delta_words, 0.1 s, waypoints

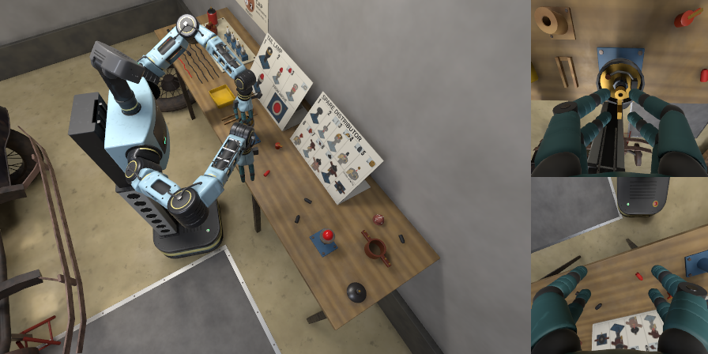R -77 998 595, 0 100 0, -19 0 98, 84, tips 19 -50 131, 19 50 131, -19 50 131, -19 -50 131. L -105 1061 904, -11 99 -6, 50 1 -86, 23, tips 19 20 131, 19 -20 131, -19 -20 131, -19 20 131. Base. Camera 1219, 0 87 49, 100 0 0

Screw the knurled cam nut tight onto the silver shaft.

R right 0 close 1t500500500i500500500m500500500r500500500 L left 1 away 1 tipaway 0 close 7t500495500i500505500m500505500r500496500
